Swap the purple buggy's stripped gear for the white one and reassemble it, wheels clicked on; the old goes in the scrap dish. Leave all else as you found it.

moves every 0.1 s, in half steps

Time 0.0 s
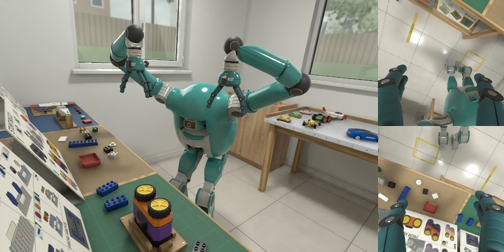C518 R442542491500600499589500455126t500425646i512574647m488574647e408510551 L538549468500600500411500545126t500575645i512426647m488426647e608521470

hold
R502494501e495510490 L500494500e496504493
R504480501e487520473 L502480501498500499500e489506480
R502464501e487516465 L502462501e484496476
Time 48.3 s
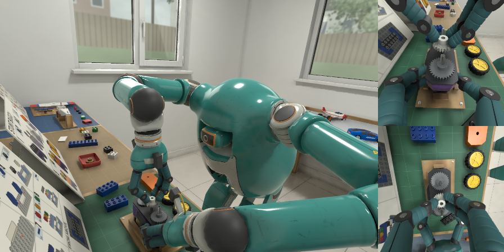C518 R480585368505600504578494563011t500486644i512513646m488516647e451530435 L487601359449557564578500563045t500532645i512469646m488470646e591549325

Ri500493497
hold
hold
R498502501500502500500
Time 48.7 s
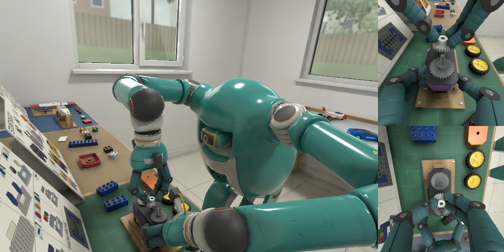C518 R480585368504600504578494562011t500486645i512513646m488515647e451530435 L487601359449557564578500563045t500532645i512469646m488470646e591549325

R496506505e493494508
R497508503500502500500
R498508499
R500512500
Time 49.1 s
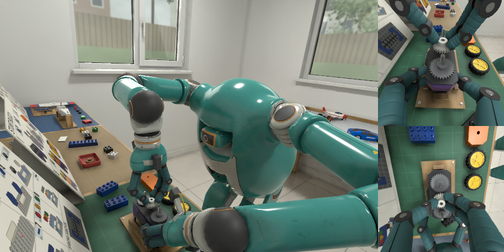C518 R479586369504600504579494562011t500486645i512513646m488515647e450529436 L487601359449557564578500563045t500532645i512469646m488470646e591549325

R500510500
R498506499
hold
hold
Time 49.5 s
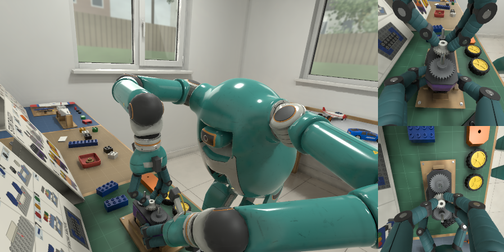C518 R479587369505600504579494562011t500486645i512512646m488515647e450530436 L487601359449557564578500563045t500532645i512469646m488470646e591549325

hold
R498510499
R498518499
Rt500509496m500491496
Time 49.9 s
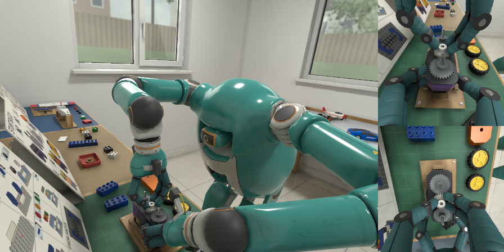C518 R479590369505600504579494561011t500486645i512512646m488516647e450531436 L487601359449557564578500563045t500532645i512469646m488470646e591549325

Rt500511496i500492497m500490496
Rt500512494i500491496m500489495
Rt500511496i500492497m500490496
Rt500511495i500492496
Rt500502498i500500499m500497498
Rt500486501i500515501m500512500
Rt500474501i500525501m500522500
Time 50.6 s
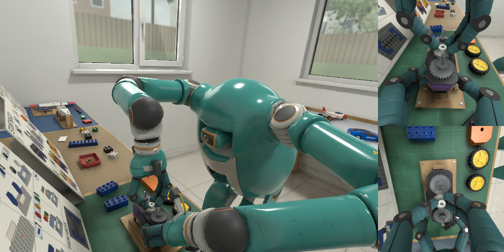C518 R479590369504600504579494561013t500485644i512514646m488517646e450532436 L487601359449557564578500563045t500532645i512469646m488470646e591549325

Rt500473502i500525501m500523501
Rt500483501m500516500
Rt500493500
hold
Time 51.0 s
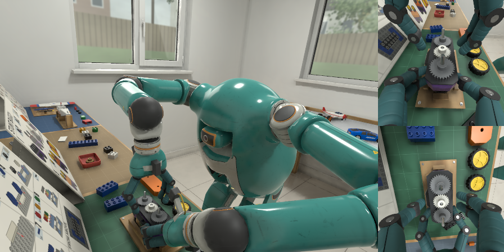C518 R479590369504600504579494561061t500460646i512538647m488539647e450531436 L487601359449557564578500563045t500532645i512469646m488470646e591549325

hold
hold
R500498500
R500482500
R499464502
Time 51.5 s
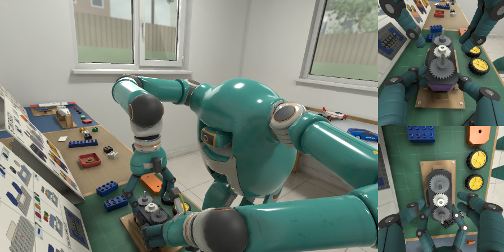C518 R479587369505600504579494562063t500459646i512539647m488540647e450531436 L487601359449557564578500563045t500532645i512469646m488470646e591549325

R497452518
R494450540499500502500
R490466568
R488488590499500502500e444482569
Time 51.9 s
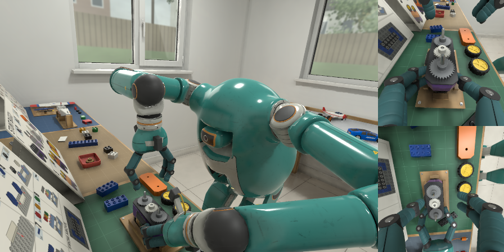C518 R478578380503600502579496562063t500459646i512539647m488540647e444526442 L487601359449557564578500563045t500532645i512469646m488470646e591549325

R486500598e444488575
R487502600500500500500e447494580
R487504600500498500500e453496580
R487506598499498502500
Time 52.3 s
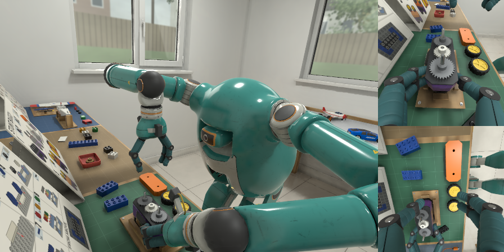C518 R475579402501600501578499562063t500459646i512539647m488540647e433523459 L487601359449557564578500563045t500532645i512469646m488470646e591549325

R489520595499500502500
R488538590499500502500
R489560572
R493576552
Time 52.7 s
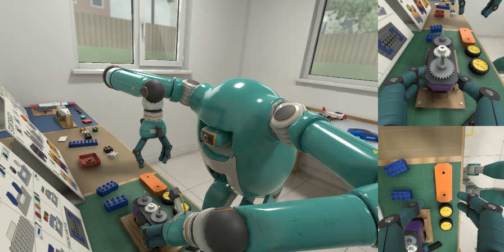C518 R473588419500600499578501562063t500459646i512539647m488540647e426527475 L487601359449557564578500563045t500532645i512469646m488470646e591549325

R495578530e487540521
R498566514e494534507
R499538504e498520499
R500514500e501502498
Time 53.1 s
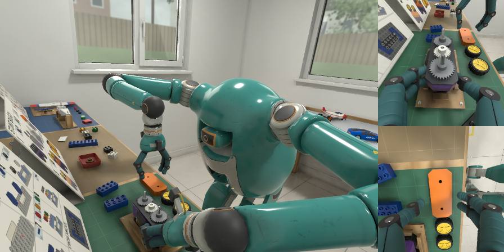C518 R472600422500600500578500562063t500459646i512539647m488540647e424534477 L487601359449557564578500563045t500532645i512469646m488470646e591549325

Re500498500
hold
hold
R500514500
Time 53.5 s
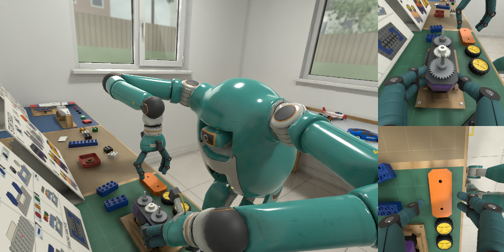C518 R472600422500600500578500562063t500459646i512539647m488540647e425534477 L487601359449557564578500563045t500532645i512469646m488470646e591549325

R500526500
R500530500
R499526498
R499524498
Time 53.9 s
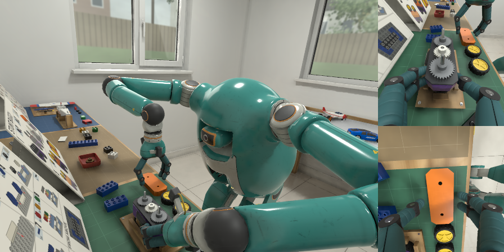C518 R472606422500600500578500562063t500459646i512539647m488540647e424537477 L487601359449557564578500563045t500532645i512469646m488470646e591549325

R500524500
hold
R500506500
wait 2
Rt500504500i500496500m500496500
